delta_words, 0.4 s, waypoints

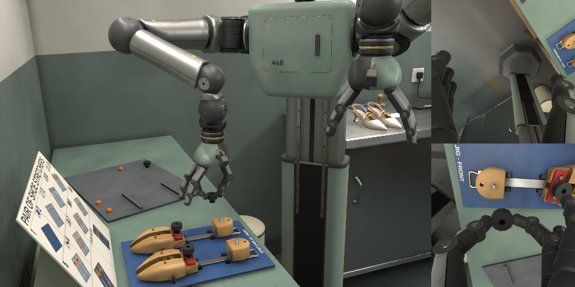R -30 457 1060, -6 100 -3, -90 -6 -42, 24, tips 0 -23 144, 23 79 145, 0 19 146, -23 78 144. L 289 222 780, 0 100 0, -89 0 45, 126, tips 0 76 145, 23 -74 147, 0 -74 147, -23 -74 147. Base. Camera 1429, -1 29 96, 100 4 0

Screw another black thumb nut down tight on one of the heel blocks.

R right 24 down 26 near 26 ccw 10 close 14t500510497i500500500m500485495r500500500 L tipaway 0 B500500500
